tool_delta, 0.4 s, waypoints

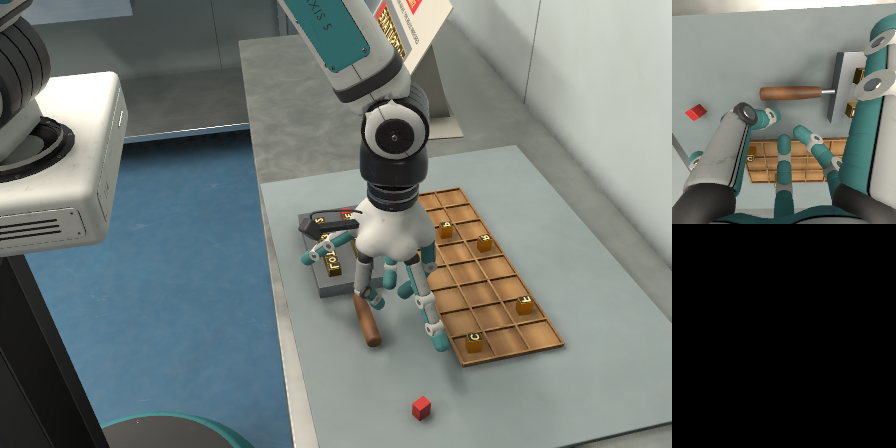R 47 581 601, -2 100 -1, 69 2 72, 24, tips 0 -20 147, 113 -36 129, 12 16 146, -11 16 146, -110 -35 132. Base. Camera 656, -2 61 79, 100 4 0

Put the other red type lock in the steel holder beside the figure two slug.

R381425512503499484501t500500500i500500500m500500500r500500500l497499497 B500500500
